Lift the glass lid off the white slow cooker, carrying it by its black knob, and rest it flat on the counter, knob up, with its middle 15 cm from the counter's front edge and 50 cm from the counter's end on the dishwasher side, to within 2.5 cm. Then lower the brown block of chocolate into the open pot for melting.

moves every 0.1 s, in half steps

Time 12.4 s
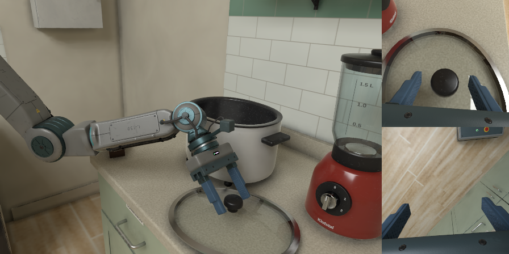C522 R423517256500600500512500599110e346415244 L527596376547572449427500431072e413577414

hold
hold
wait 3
L499498504
L501498506
hold
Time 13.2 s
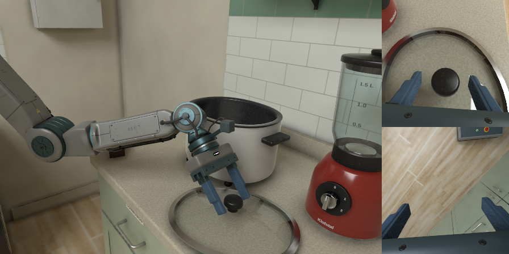C522 R423517256500600500512500599110e346415244 L527597376547572449427500431072e413577414

hold
hold
hold
L496480502502500501503
L494460506503500502508
L488430511505500503500
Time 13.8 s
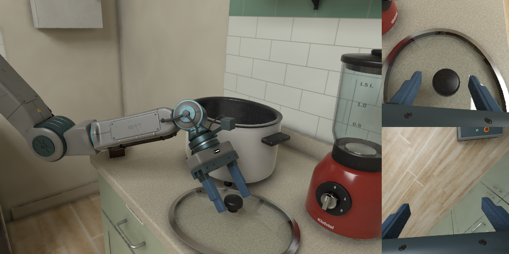C522 R423517256500600500512500599110e346415244 L527594377547573450427500432079e414576414

L476412518507502504500
L449414534509504508500
L421430551511506509500
L400450568512508510500
L391464579512510510500
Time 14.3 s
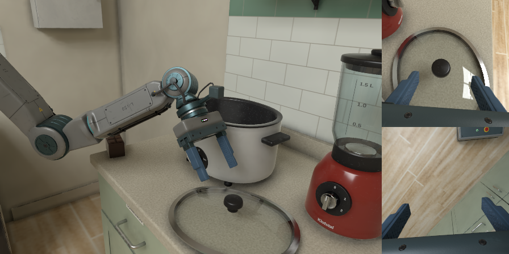C522 R423517256500600500512500599110e346415244 L516579384542578454425501433080e413577418

L386476586514512512500
L386486590513512513503
L388494594513514513500
L390498598514514512500
L392502599514514512500
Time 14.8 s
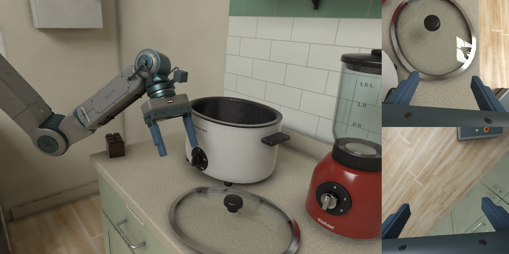C522 R423517256500600500512500599110e346415244 L493576402532585458420501440080e404583436

L393506602514512512500
L394512603514512512500
L396516604515512510500
L399518606515512510500
L401520607515512510500
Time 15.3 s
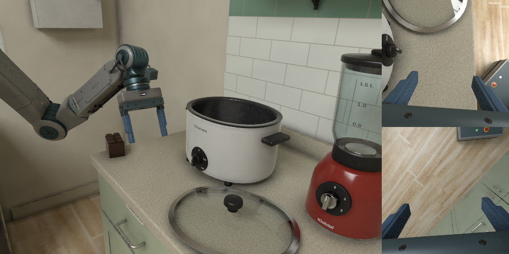C522 R423517257500600500512500599110e346415244 L472579422523591465415501447083e390582463

L404524607515512510500
L405526605515512510500
L410526601515512510500
L415524597513510509503
L423524593512510508500
